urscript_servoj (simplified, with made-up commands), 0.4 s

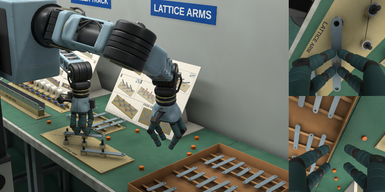R joints 67 99 -97 130 71 -57 -77, 326 -366 131, 13 6 -99, -38 93 1, 24, tips 18 -20 131, 19 20 131, -19 20 131, -19 -20 131. L joints 59 17 -103 114 -126 84 138, 253 -12 67, -1 0 -100, 82 57 0, 1, tips 19 8 129, 19 -9 129, -19 -9 130, -19 9 129. Torso joints 792. Base. Camera -491 -1167 662, 63 70 -32, 74 -67 1
right: servoj([1.1712, 1.7293, -1.6884, 2.2730, 1.2395, -0.9996, -1.3390])
right: rq_move(200)
right: set_thumb([0.018, -0.020, 0.131])
right: set_index([0.019, 0.020, 0.131])
right: set_middle([-0.019, 0.020, 0.131])
right: set_ring([-0.019, -0.020, 0.131])
left: servoj([1.0257, 0.2894, -1.7928, 1.9952, -2.2023, 1.4698, 2.4069])
left: rq_move(252)
left: set_thumb([0.019, 0.008, 0.129])
left: set_index([0.019, -0.009, 0.129])
left: set_middle([-0.019, -0.009, 0.130])
left: set_ring([-0.019, 0.009, 0.129])
set_torso([0.792])
set_base([0.000, 0.000, 0.0000])

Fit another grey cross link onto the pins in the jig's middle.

right: rq_move(199)
right: set_thumb([0.019, -0.020, 0.131])
left: servoj([1.0200, 0.2878, -1.8061, 1.9772, -2.2130, 1.4511, 2.3812])
left: rq_move(255)
left: set_thumb([0.019, -0.008, 0.121])
left: set_index([0.019, 0.015, 0.115])
left: set_middle([-0.019, 0.017, 0.114])
left: set_ring([-0.019, -0.016, 0.115])
